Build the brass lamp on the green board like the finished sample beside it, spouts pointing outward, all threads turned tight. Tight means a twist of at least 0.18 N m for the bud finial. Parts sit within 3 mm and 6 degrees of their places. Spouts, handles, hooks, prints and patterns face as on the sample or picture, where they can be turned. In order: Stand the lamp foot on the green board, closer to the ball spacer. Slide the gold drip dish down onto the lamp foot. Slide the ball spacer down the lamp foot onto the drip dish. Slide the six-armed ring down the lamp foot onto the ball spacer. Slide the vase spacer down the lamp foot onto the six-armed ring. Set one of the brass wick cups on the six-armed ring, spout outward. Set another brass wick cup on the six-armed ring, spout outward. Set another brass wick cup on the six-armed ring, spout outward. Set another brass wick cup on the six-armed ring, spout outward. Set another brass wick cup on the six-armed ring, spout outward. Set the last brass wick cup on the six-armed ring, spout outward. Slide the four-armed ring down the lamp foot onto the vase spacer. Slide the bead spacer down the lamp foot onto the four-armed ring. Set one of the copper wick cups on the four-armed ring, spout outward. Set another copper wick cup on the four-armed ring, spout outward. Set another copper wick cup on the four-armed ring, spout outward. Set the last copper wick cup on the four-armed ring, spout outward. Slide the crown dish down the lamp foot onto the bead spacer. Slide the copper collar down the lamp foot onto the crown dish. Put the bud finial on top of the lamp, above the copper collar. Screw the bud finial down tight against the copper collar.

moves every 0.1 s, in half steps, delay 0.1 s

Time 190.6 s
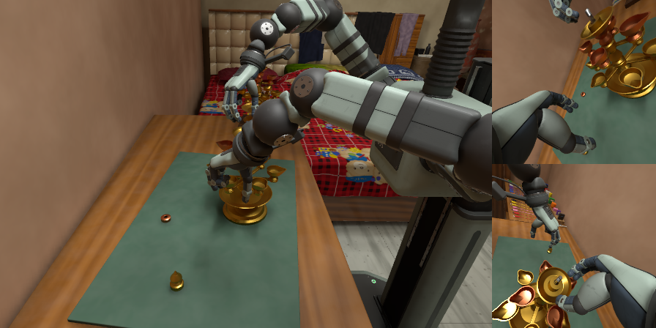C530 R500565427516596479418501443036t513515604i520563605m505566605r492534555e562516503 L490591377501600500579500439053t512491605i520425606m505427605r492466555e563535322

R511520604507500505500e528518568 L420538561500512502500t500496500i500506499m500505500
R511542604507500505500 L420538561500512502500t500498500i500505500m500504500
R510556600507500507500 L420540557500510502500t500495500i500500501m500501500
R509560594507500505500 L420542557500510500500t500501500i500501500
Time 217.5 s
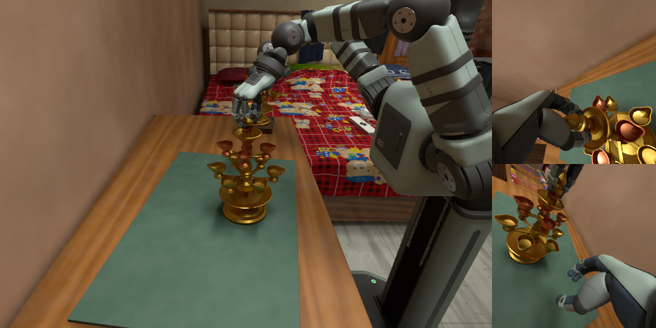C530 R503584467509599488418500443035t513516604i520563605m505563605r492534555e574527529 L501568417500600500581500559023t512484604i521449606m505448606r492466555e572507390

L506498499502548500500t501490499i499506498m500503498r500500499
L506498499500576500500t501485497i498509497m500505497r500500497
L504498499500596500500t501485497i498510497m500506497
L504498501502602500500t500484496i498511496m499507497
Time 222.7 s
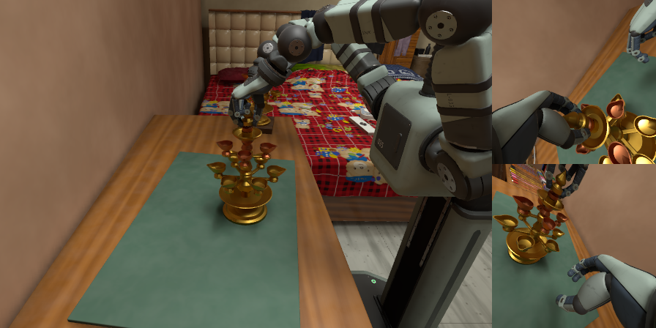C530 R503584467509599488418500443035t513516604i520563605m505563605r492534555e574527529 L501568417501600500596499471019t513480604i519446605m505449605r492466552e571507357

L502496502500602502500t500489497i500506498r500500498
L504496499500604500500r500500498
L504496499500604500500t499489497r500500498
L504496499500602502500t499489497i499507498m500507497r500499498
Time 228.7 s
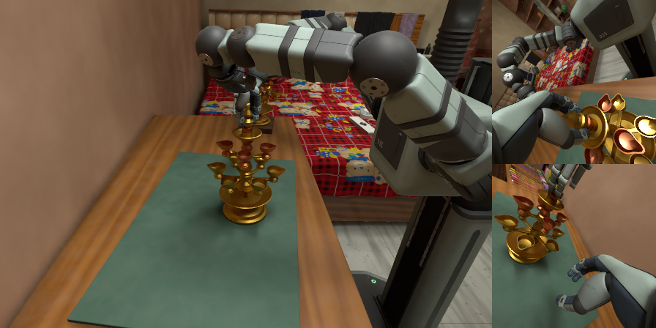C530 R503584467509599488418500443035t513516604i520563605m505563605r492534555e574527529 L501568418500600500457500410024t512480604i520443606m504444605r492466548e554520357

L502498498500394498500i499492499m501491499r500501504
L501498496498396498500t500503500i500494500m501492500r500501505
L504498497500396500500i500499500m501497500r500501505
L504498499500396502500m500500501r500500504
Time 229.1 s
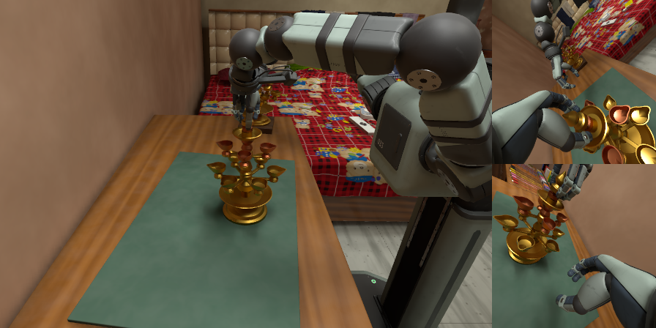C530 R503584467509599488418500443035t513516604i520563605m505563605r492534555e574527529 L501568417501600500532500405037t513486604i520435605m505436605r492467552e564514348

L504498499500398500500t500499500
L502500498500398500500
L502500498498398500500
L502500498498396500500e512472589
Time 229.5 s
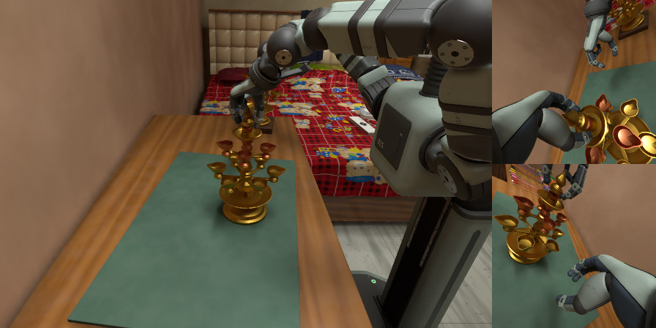C530 R503584467509599488418500443035t513516604i520563605m505563605r492534555e574527529 L501568417500600500588500452035t513485604i520437605m505437605r492466555e571507356

L502498500500396500500
L500500498500398500500
L501500496500400500500m501502500
L504500497500416502500t500496500i500504500m501505500
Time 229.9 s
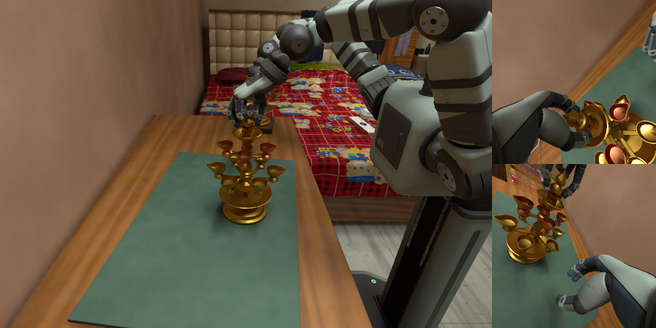C530 R503584467509599488418500443035t513516604i520563605m505563605r492534555e574527529 L501568417501600500597499524035t513485604i520437605m505437605r492466555e572505379

L504500497500440502500m500505500
L503498495500470500500t500496500i500504500m500505500
Lt499496500i500504500m500505500
L501500496500498500500t499499500i500504500m500505500
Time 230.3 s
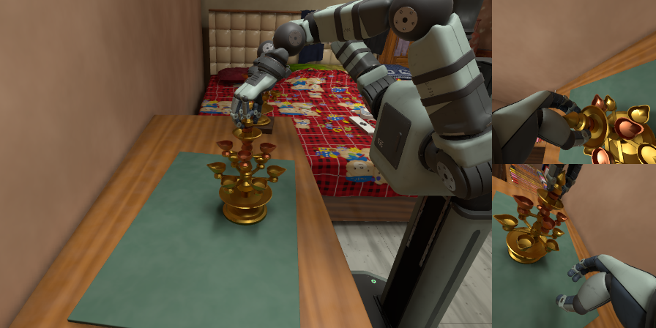C530 R503584467509599488418500443035t513516604i520563605m505563605r492534555e574527529 L501568417500600500582500558028t513482604i520440605m505442605r492466555e572507389

L502500498t499501500i500504500m500505500
Li500504500m500505500
Lt500501500i500504500m500505500
Li500504500m500506500
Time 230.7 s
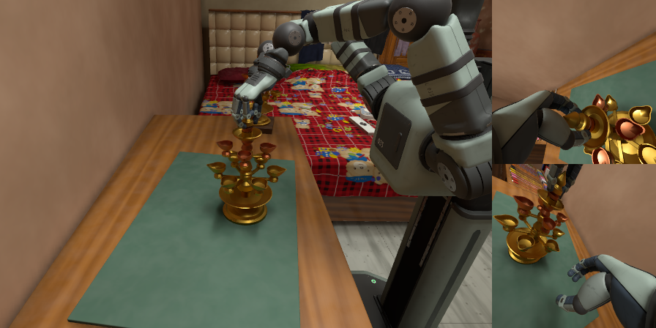C530 R503584467509599488418500443035t513516604i520563605m505563605r492534555e574527529 L501568417500600500581500559023t512483604i520445605m505448606r492466555e571507390

L504500499500510500500i500504500m500501499
L504500499500528500500t500495500i500501500m500502499
L502498502500552500500t501490499i500502499m500504498r500500498
L502498502500578500500t501485497i499505498m499507497
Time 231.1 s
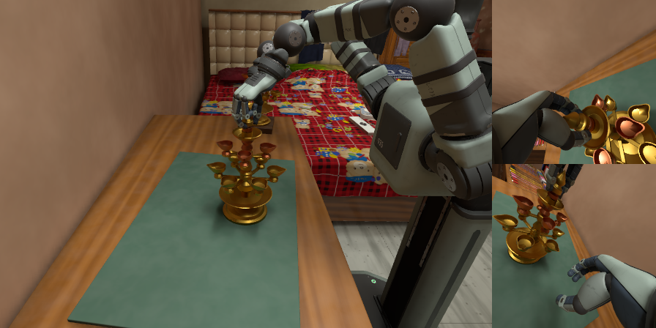C530 R503584467509599488418500443035t513516604i520563605m505563605r492534555e574527529 L501568417500600500588500547021t513482605i520446606m505450605r492466555e572505383

L502498502502596500500t501485496i499508497m499508496r500500497
L502498502502602500500t501484496i499510497m499510496
L500498502502602500500t500487497r500500498e480522392
L503496504500604500500t500485496i498511497r500500498
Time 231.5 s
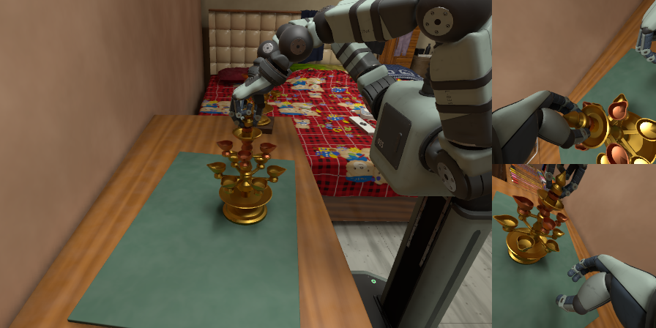C530 R503584467509599488418500443035t513516604i520563605m505563605r492534555e574527529 L501569417500600500598500481018t513479604i520446605m505451605r492466552e571506360

L505496503500604500500t501483496m500510496r500500498
L506496501500604500500r500500498
L506496501502602500500r500500498
L506498501500604500500r500500498
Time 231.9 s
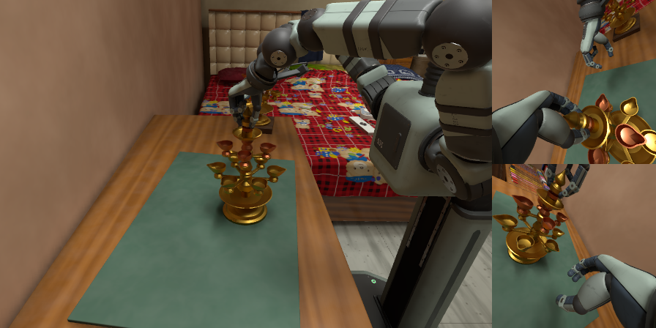C530 R503584467509599488418501443035t513516604i520563605m505563605r492534555e574527529 L500569418500600499566499425018t512479605i520446606m505451606r492466550e567511350

L506498499500604500500
L506498499500604500500
L505498497500604500500r500499499
L505498497498604500500
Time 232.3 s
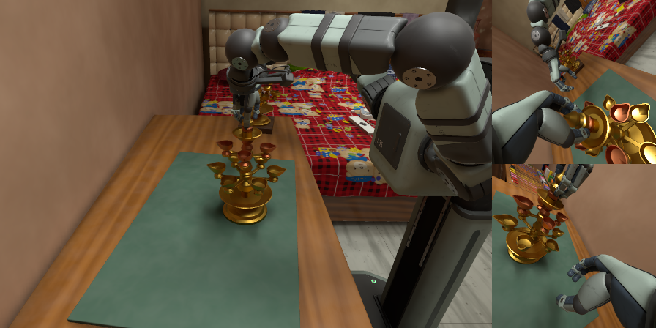C530 R503584467509599488418500443035t513516604i520563605m505563605r492534555e574527529 L501569418500600500487500401018t513479605i520446606m505451606r492466548e555519355

L505498495498592498500
L505498495498570498500
L503498495500544500500t500491498i499506498m500506497
L503498493500518500500t500499500i500501500m500501500
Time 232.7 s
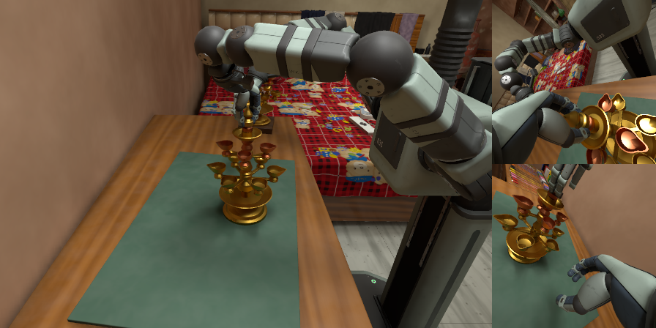C530 R503584467509599488418500443035t513516604i520563605m505563605r492534555e574527529 L501569419500600500433500426018t513479605i520446606m505451606r492465548e548525367

L503498493498496500500t500501500i500499500m500499500
L503498493498474498500
L503498495500448498500t500501500m500500499
L503498495500420500500t500502500i500500499m500500499
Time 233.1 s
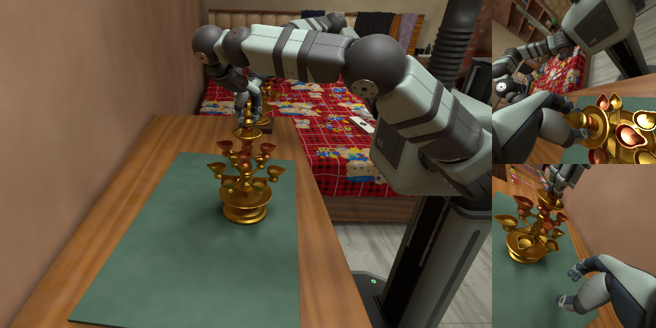C530 R503584467509599488418500443035t513516604i520563605m505563605r492534555e574527529 L501568418500600500439500421022t513480605i520444606m505448607r492465548e550523363

L503498495500402500500t500505500i500496500m500497499
L503498495500394498500t500507500i500491500m500490499r500501504e546472436
L502500498500394498500t500505500i500492500m500488498r500501505
L502500498498396500500t500502499i500496499r500500506
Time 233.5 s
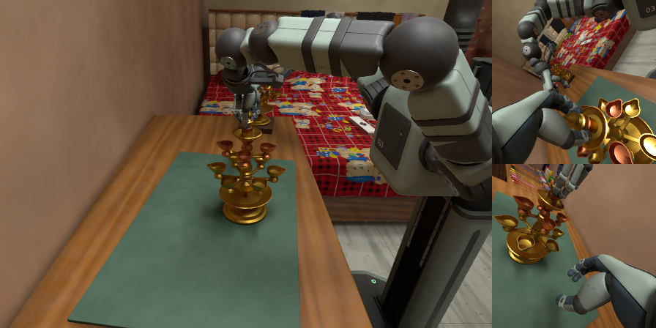C530 R503584467509599488418500443035t513516604i520563605m505563605r492534555e574527529 L501568418501600500503500400033t513486605i520439606m505441606r492466549e560516350

L504498497498394500500t500499500m500497500r500500504
L504498497500396500500t500498500i500501500r500500503
L502500498500396500500m500502500e527472531
L502500500500398500500
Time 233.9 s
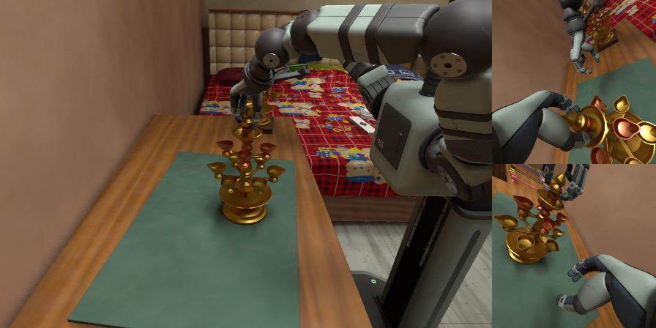C530 R503584467509599488418500443035t513516604i520563605m505563605r492534555e574527529 L501569417501600500571499430037t513486605i520437605m505435605r492466555e568510351

L502500498500398500500
L502498498500398500500
L502498498500398500500
L502500498498398500500
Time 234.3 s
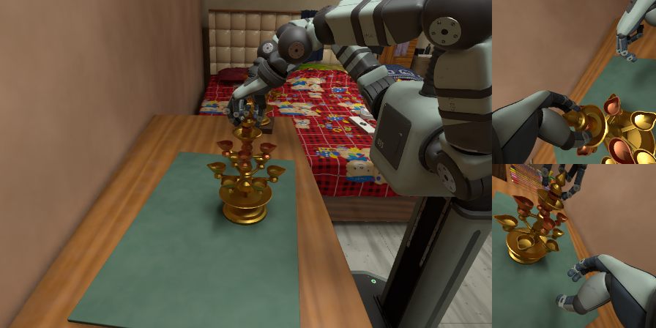C530 R503584467509599488418500443035t513516604i520563605m505563605r492534555e574527529 L501568417501600500600499497035t513485605i520437605m505436605r492466555e572505370

L502500498498408500500t500496500i500503500m500502501
L502500498500428500500t500495500i500505500m500504501
L504500497500454502500t500495500i500505500m500504500
L503500495500480502500t500495500i500505500m501506500
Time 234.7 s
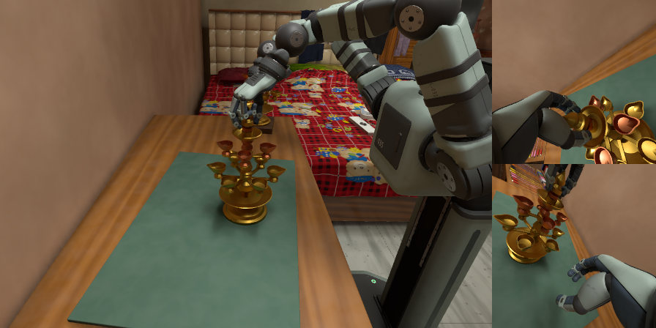C530 R503584467509599488418500443035t513516604i520563605m505563605r492534555e574527529 L501568417500600500584500554029t513482605i520440605m505439606r492466555e572507389

Lt500495500i500505500m501506500
Lt500500499i500505500
Li500501500m500506500
L502500498500508500500m500506500
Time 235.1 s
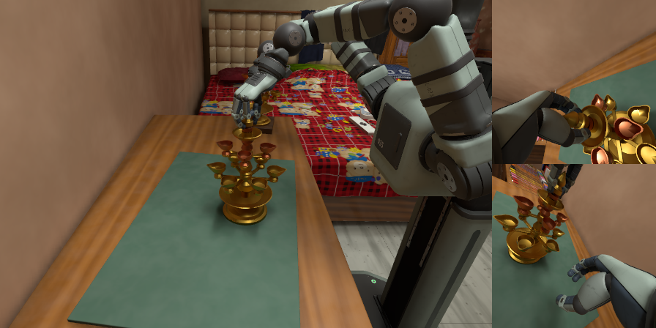C530 R503584467509599488418500443035t513516604i520563605m505563605r492534555e574527529 L501568417500600500581500558023t513480605i520444606m506444606r492466555e572507390

L502498500500526500500t499499500m500504500
L502498500500552500500t500492499i500505499m500502498
L502498500500578500500t500487498i499507498m499505497r500500498
L502498500502596500500t500491499i499505499m499503498
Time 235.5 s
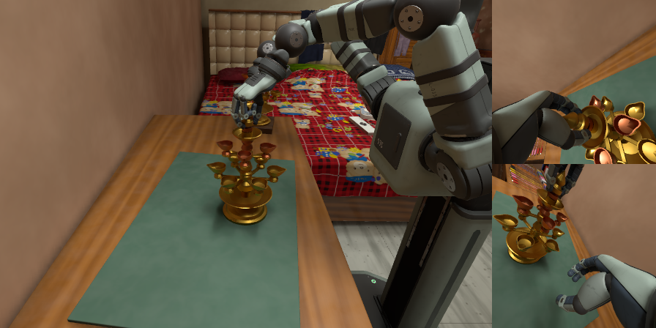C530 R503584467509599488418500443035t513516604i520563605m505563605r492534555e574527529 L501569417500600499594500535022t513481604i520446605m506447606r492466555e572505378

L500498500502602500500t500490498i499505499m500504498r500500497
L500498500500602500500t500489497i499506498m500505497
L502498500500602500500t500488497m500505498r500500498
L502496500500602500500i499507498r500500498
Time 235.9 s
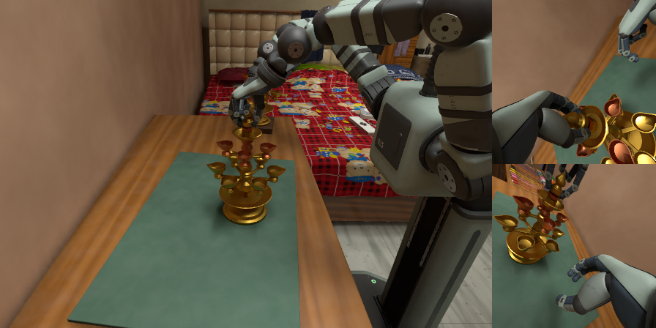C530 R503584467509599488418500443035t513516604i520563605m505563605r492534555e574527529 L501569417500600499593499463020t514480604i520446605m505447605r492466552e570507356

L502496500500604502500r500500498
L502496500502604502500r500500498
L502496500502604500500r500500498
L504498499500602500500t499487497i499508498m500506498r500499498
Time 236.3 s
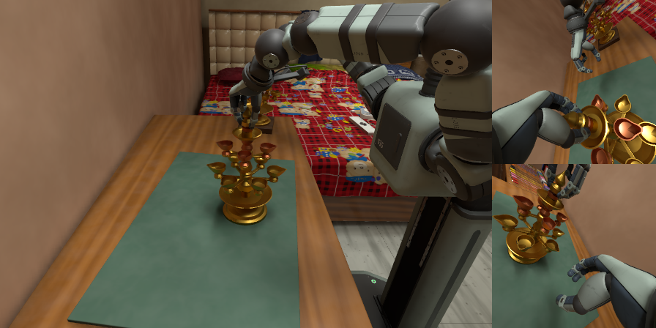C530 R503584467509599488418500443035t513516604i520563605m505563605r492534555e574527529 L501569418500600500542500409020t514479604i520445605m505447605r492466550e563514349

L504498501500602502500t499486496i499509497m500507497
L504498501500604502500t500485496i499510497
L504498499500604500500t499490498i499508498m500505498r499499499
L504498499500592500500t499488497
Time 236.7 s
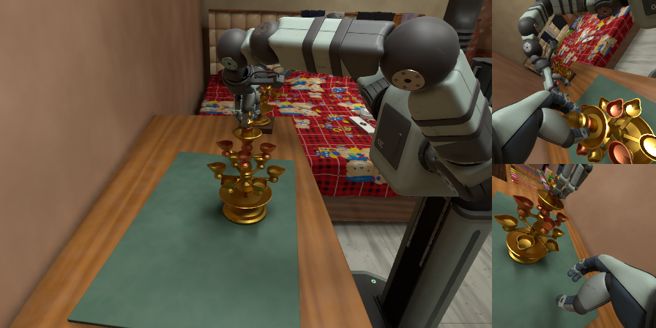C530 R503584467509599488418500443035t513516604i520563605m505563605r492534555e574527529 L501569418500600500469500405019t513478604i520446605m505448605r492465548e553521359

L504498497500570500500t500487496i499509497m500506497
L504498497500544500500t500492498i499505498m500503498
L504498497498518500500t500499500i500501500m500501500r501500500
L504498497498496500500t500501500i499500500m500499500
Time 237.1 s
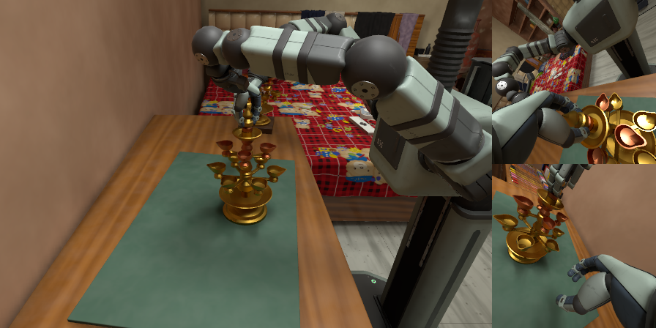C530 R503584467509599488418500443035t513516604i520563605m505563605r492534555e574527529 L501569418500600500431500428020t514478604i520445605m505447605r491465547e548526367

L504498497500474500500t500501500i500499500
L504498497502450500500t500501500m500499500
L504498497500422500500t500501500i500499500m500499500
L503498495500404500500t500505500i500496500m500495500
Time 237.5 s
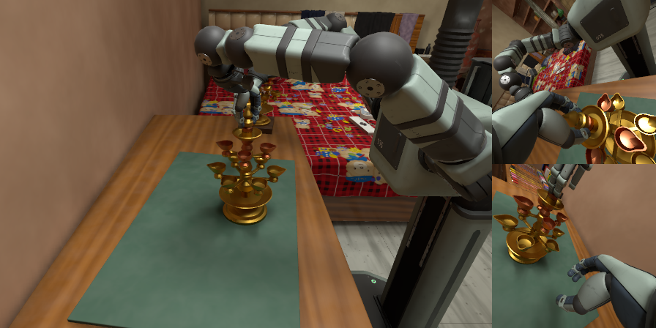C530 R503584467509599488418500443035t513516604i520563605m505563605r492534555e574527529 L501569418500600500451500413024t513481604i520443606m505445606r492465548e553521360

L505498495500398500500t500507500i500492500m500490500r500501504e547470438
L504498497500398500500t500505500i500493499m500491499r500502505
L502498498500398502500t500502500i500497500m500495500r500502505
L502498498500398502500t500499500m500499500r499501504
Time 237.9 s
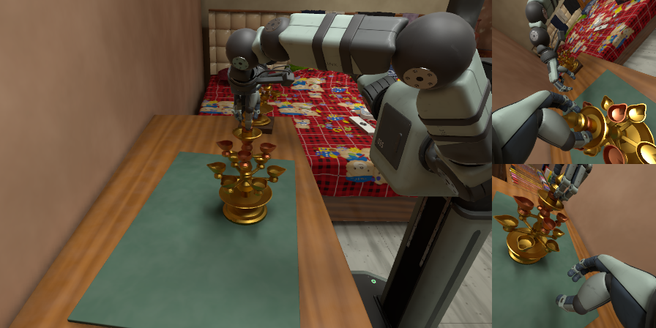C530 R503584467509599488418500443035t513516604i520563605m505563605r492534555e574527529 L501569418501600499523499403037t513486604i520436605m505436605r492466551e563514349

L502498498500398500500i500501500m500501500r499500503
L502498500500398500500
L502500500500398500500
L502500500500400500500r500500501e515474576
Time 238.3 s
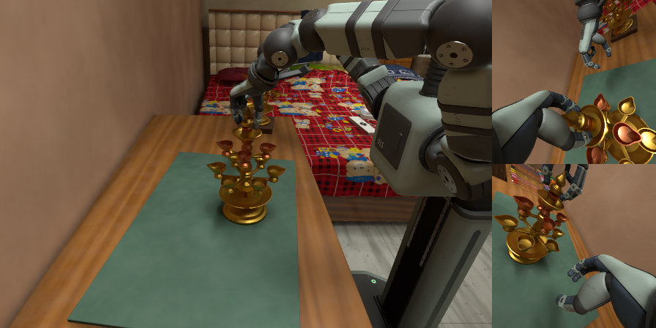C530 R503584467509599488418500443035t513516604i520563605m505563605r492534555e574527529 L501569417501600499583499445036t513485604i520437605m505437605r491466555e571507355

L502500498500398500500
L500500498500396500500
L502498498500398500500
L502498498500408502500t500497500i500503500m500503500
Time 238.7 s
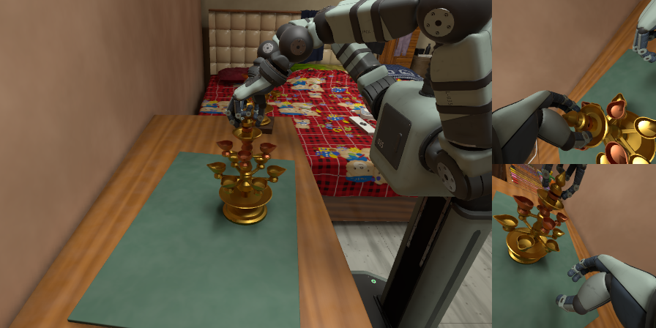C530 R503584467509599488418500443035t513516604i520563605m505563605r492534555e574527529 L501569417501600500599499516035t513485604i520437605m505437605r491467555e572505377

L503500495498428502500t500495500i500505500m500505500
L503500495500454500500
L503500495500480500500t499495500i500505500m500505500
Lt499496500i500505500m500505500
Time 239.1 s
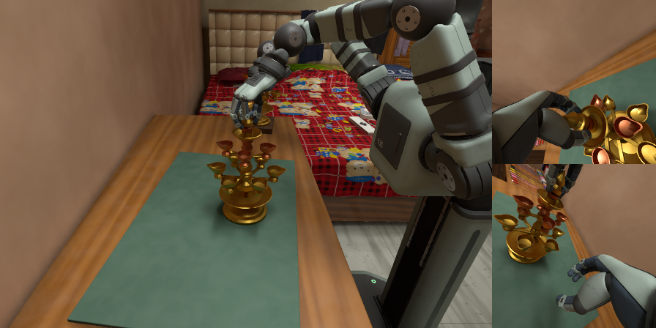C530 R503584467509599488418500443035t513516604i520563605m505563605r492534555e574527529 L501568417500600500581500558027t513481605i520441605m505441605r491467555e572507390

L501500496500500500500t500501500i500505500m500505500
L502498498t500501500i500505500m500505500
Li500500499m500505500
L502498500500510500500i500499500m500505500
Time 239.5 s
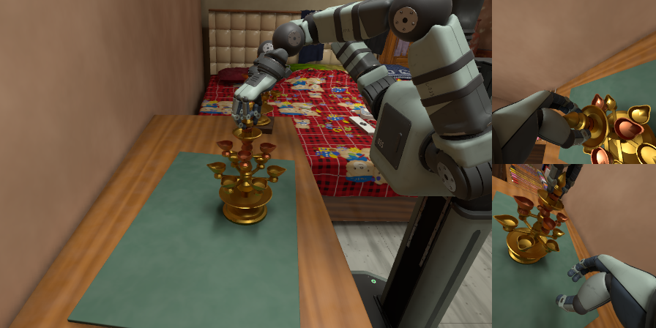C530 R503584467509599488418500443035t513516604i520563605m505563605r492534555e574527529 L501569417500600500581500558023t513482605i520445606m505447605r491467555e572507390

L502498500500526500500t500496499i500503499m500501499
L504500499500552500500t501489498i499506499m500503498r500500499
L502500500500578500500t500488498i499507499r500500497
L502498500502596500500t500488498m500505498
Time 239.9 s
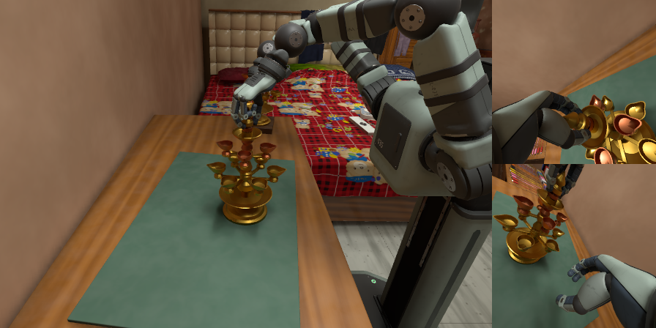C530 R503584467509599488418500443035t513516604i520563605m505563605r492534555e574527529 L501569417500600499594500535021t513480604i520445605m505448605r491466555e573504378

L502498502502602500500t500488497i499508498m500506498e486508380
L502498502502602500500t501487496i499509497r500500498
L502498502500602500500t501487496m499507497r500500498
L502498502500604502500t501486496r500500498
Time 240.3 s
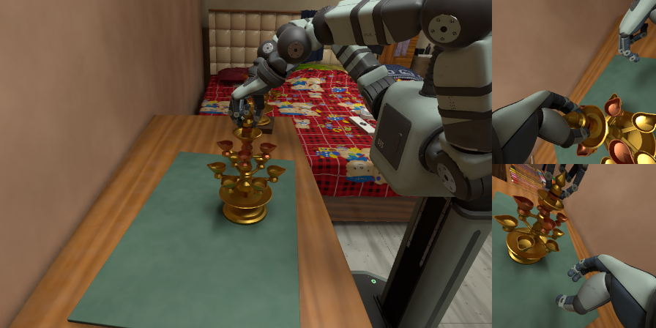C530 R503584467509599488418501443035t513516604i520563605m505563605r492534555e574527529 L501569417501600500593499463020t513479604i520446606m506448605r491466552e570507356

L504496501500602502500r500500498
L504496499500604500500t502485496i498509497r500499498
L504498499500604500500t502484496i498510497m500507497r500499498
L504498499500602500500r500499498
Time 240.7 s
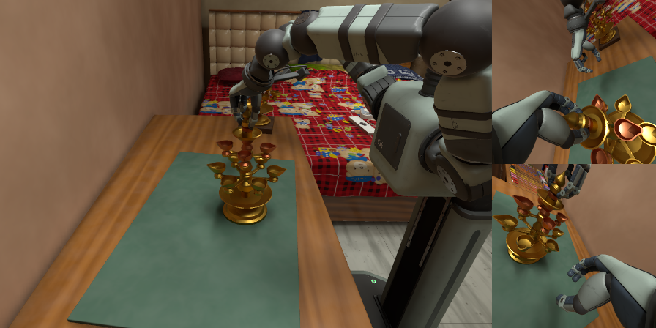C530 R503584467509599488418500443035t513516604i520563605m505563605r492534555e574527529 L501569418500600499542499409019t513479604i520445605m504448605r491466549e563514349

L504496499500602500500
L504498499500604500500i498511497r500499499
L504498499500602500500
L504498497500592500500
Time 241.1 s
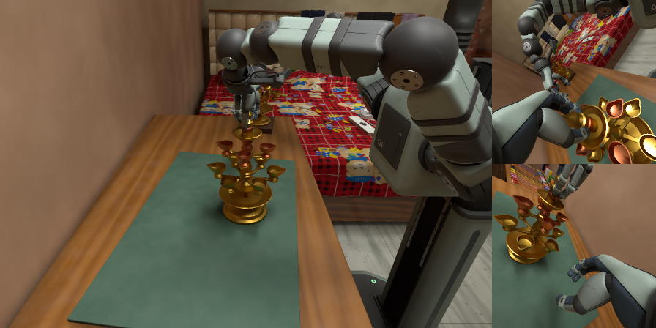C530 R503584467509599488418500443035t513516604i520563605m505563605r492534555e574527529 L501569418500600500469500405019t513479604i520445606m505448605r491465548e553521359

L504498497500572500500
L504498497500544500500t500491498i499507498m500504498
L504498497500518500500t500499500i500501500m500501500
L503498495500496500500t499501500i500499500m500499500
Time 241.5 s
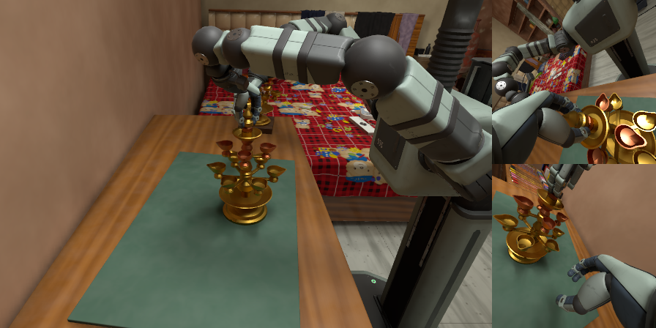C530 R503584467509599488418500443035t513516604i520563605m505563605r492534555e574527529 L501569419500600500430500428019t514479604i520445606m504448605r491465548e548526367

L503498495500474500500
L504498497500448500500t500501500i500499500m500499500
L504498497500422500500t500501500m500499500
L503498495500406500500t500505500i500496500m500496500
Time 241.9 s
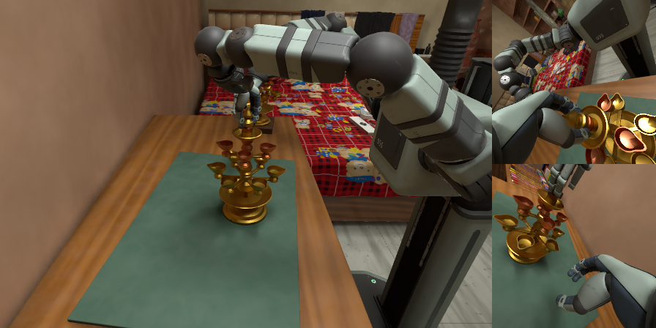C530 R503584467509599488418500443035t513516604i520563605m505563605r492534555e574527529 L501569418500600500451500413023t513480605i520443606m504446605r491465548e553521360

L505498497500398500500t500508500i500493500m500490500r500501503e546472436
L504498497500396500500t500506499i500494499m501490499r500502505
L502498498500396502500t500502500m501493500r500502505
L502498498500398502500t500498500m501498500r500501505
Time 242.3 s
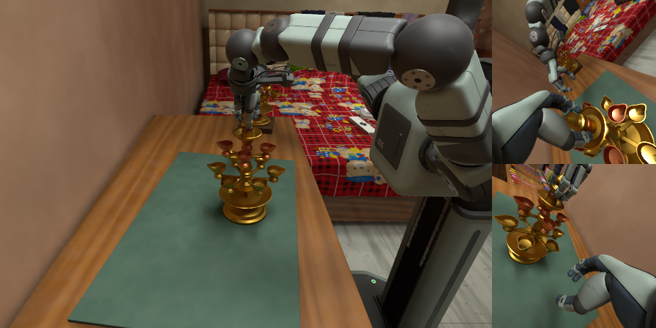C530 R503584467509599488418500443035t513516604i520563605m505563605r492534555e574527529 L501569418501600499523499403037t513487604i520437606m505437605r491466551e563515348

L502498498500398500500
L502500498500396500500m500501500
L502500500500396500500t499499500i500501500
L502498500500396500500
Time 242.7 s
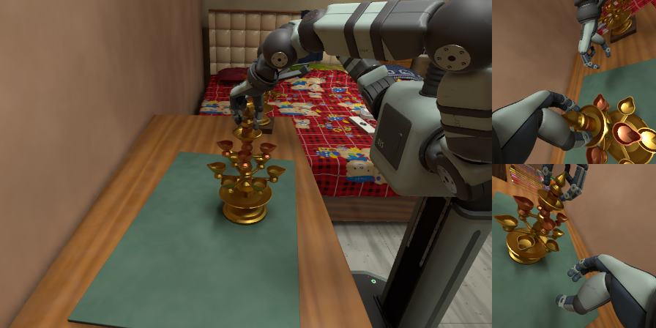C530 R503584467509599488418500443035t513516604i520563605m505563605r492534555e574527529 L501569417501600499583499444036t513485605i520436605m506436605r491467555e570508355

L502498498500398500500
L500500498500398502500
L502500498500398502500e495504619
L502500498500408500500t500497500i500502500m500503500
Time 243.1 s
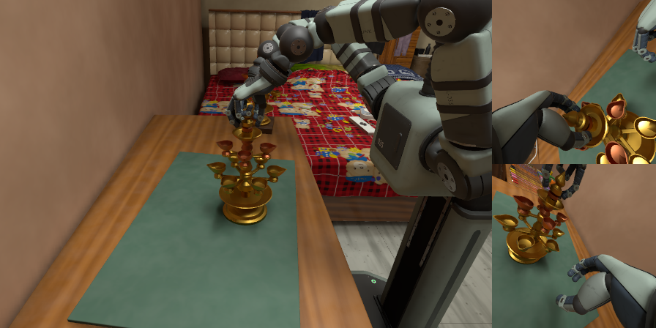C530 R503584467509599488418500443035t513516604i520563605m505563605r492534555e574527529 L501569417500600500600500507035t512484604i520437605m505437605r491467555e573504370

L502500498500430500500t500495500i500504500m500505500
L503500495500454500500i500504500
L503500495500480500500t500495500i500504500m500505500
Lt500501500i500504500m500505500
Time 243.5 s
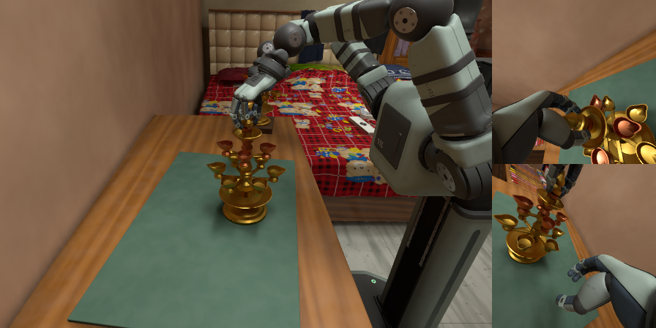C530 R503584467509599488418500443035t513516604i520563605m505563605r492534555e574527529 L501569417500600500581500558027t512481605i520441605m505441605r491467555e571508390

Li500504500m500505500
Li500504500m500505500
Li500504500m500505500
L504498499500502500500i500505500m500505500
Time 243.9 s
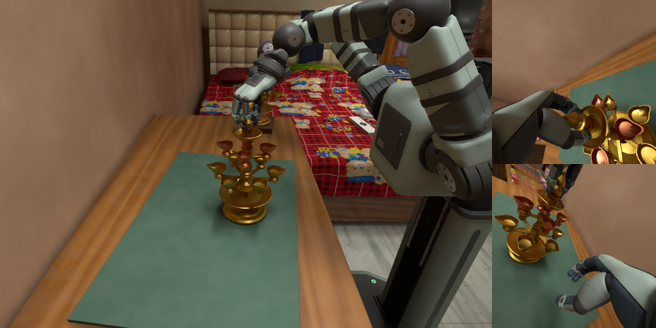C530 R503584467509599488418500443035t513516604i520563605m505563605r492534555e574527529 L501569417500600500581500558024t513483605i520445605m505447605r491467555e571508390

L504498499500518500500t500496500i500501500m500501500
L504500499500538500500t501489498i499503499m500503498r500499499
L504498497500566500500t501482496i499506498m499506496r500500497
L502498500502588500500t501482495i499508497m499508496
